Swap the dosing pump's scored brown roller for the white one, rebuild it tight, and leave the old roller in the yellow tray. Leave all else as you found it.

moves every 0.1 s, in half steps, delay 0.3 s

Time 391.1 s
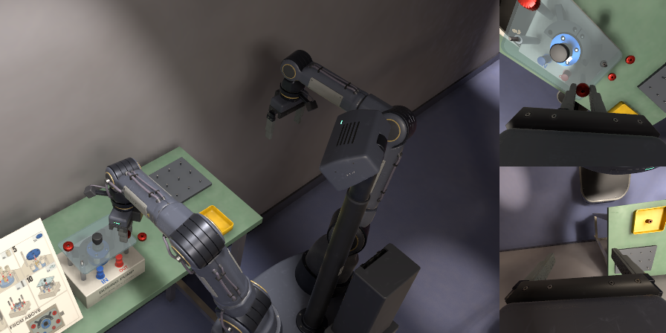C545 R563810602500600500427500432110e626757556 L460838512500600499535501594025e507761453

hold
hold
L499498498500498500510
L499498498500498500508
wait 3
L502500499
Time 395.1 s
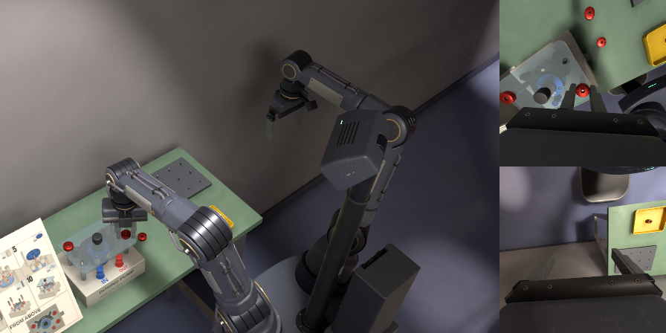C545 R563810602500600500427500432110e627757556 L460838512501600500599500517025e510759456

L499498498500594500500
L500498500500610500500
L500498500503614501500
L500498500502616499500
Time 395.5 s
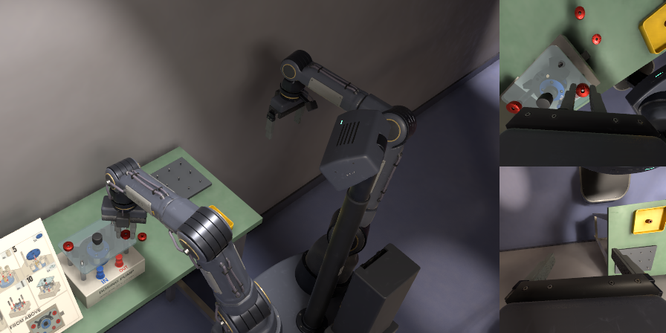C545 R563810602500600500427500432110e626757556 L460838512500600499598500480025e510759456

L499498498500616500500
L499498498501616502500
L499498498501616502500
L499498498500618500500
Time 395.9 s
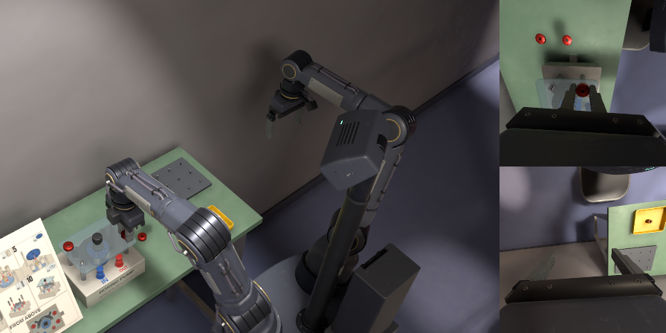C545 R563810602500600500427500432110e626757556 L460838512500600500548499412025e510759456

L499498498502616499500
L499498498503616501500
L499498498503618501500
L499498498502618499500
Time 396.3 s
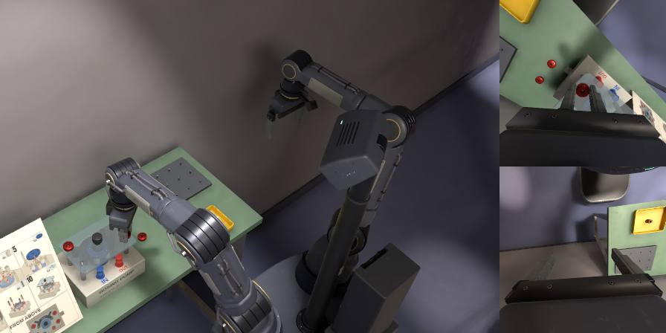C545 R563810602500600500427500432110e626757556 L460838512501600499463500407025e509759455

L499498498500616500500
L499498498501614502500
L499498498502618499500
L499498498502616499500
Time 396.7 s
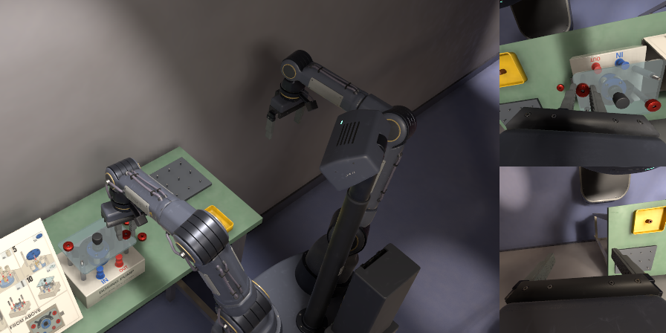C545 R563810602500600500427500432110e626757556 L460838513500600499405500469025e509760454

L499498498501614502500
L499498498501616502500
L499498498501618502500
L499498498501618502500
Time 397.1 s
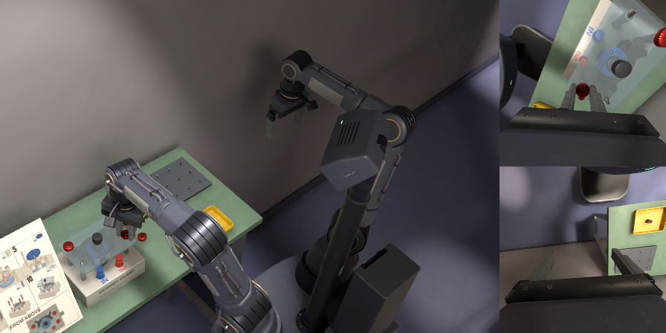C545 R563810602500600500427500432110e626757556 L460838513500600500415501553025e508760454

L499498498502618499500
L502498499502618499500
L502498499500612500500
L501498497501570502500
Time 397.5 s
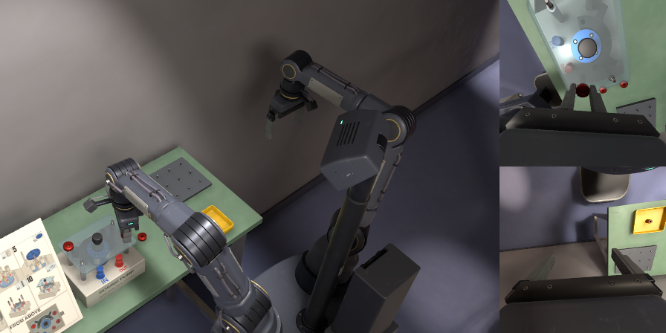C545 R563810602500600500427500432110e626757556 L460838512500600500486500599025e507760453

hold
L503498497500506500500
hold
L503498497500502500513
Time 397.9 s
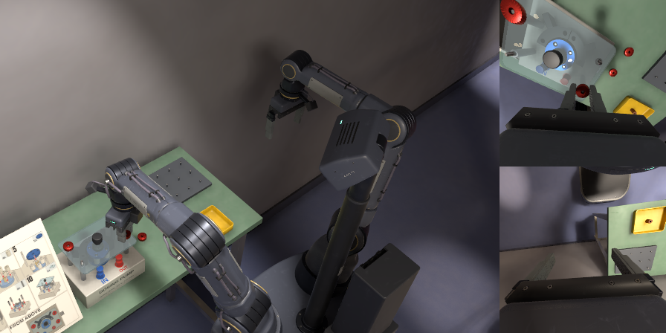C545 R563810602500600500427500432110e627757556 L460838513500600500537500593025e507760453

hold
hold
hold
L502500499
hold
